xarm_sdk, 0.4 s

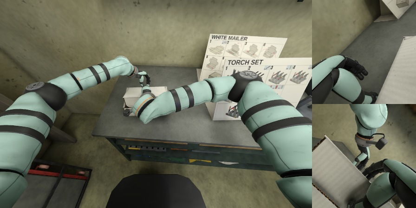R 496 47 106, 40 2 -92, 92 4 40, 58, tips 13 5 104, 18 75 105, 3 76 105. L 647 61 60, -12 -23 -97, -89 46 0, 40, tips 13 -13 105, 18 -66 105, 3 -65 105. Base. Head 0 43. Camera 148 0 489, 63 0 -78, 0 -100 0
right.set_servo_cartesian([496.3, 47.1, 106.3, 156.5, 0.1, 92.6])
right.set_gripper_position(612)
right.move_thumb(12.7, 4.8, 104.2)
right.move_index(17.9, 75.2, 105.1)
right.move_middle(3.5, 75.7, 104.9)
left.set_servo_cartesian([647.2, 61.5, 59.5, -180.0, -15.0, -117.6])
left.set_gripper_position(419)
left.move_thumb(12.7, -13.1, 104.7)
left.move_index(17.8, -65.6, 105.3)
left.move_middle(3.0, -65.3, 105.2)
base.move(0.0, 0.0, 0.0)
head.move(0.0, 43.0)

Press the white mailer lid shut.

right.set_servo_cartesian([493.0, 46.6, 104.5, 161.6, 0.1, 92.6])
right.set_gripper_position(448)
right.move_thumb(12.7, 7.3, 104.2)
right.move_index(17.9, 73.2, 105.1)
right.move_middle(3.4, 74.0, 105.0)
left.set_servo_cartesian([647.5, 61.7, 59.4, -180.0, -15.0, -117.6])
left.set_gripper_position(415)
left.move_thumb(12.5, -13.0, 104.7)
left.move_index(18.2, -65.6, 105.3)
left.move_middle(3.0, -65.2, 105.2)
base.move(0.0, 0.1, 0.0)
